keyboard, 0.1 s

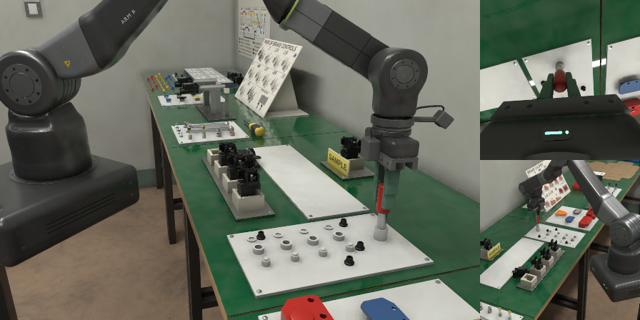R 256 327 664, 0 100 -5, 11 -5 -99, 23. Base. Camera 406, 0 35 94, 100 0 0

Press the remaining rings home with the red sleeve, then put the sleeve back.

> a1 f3 s1 x10
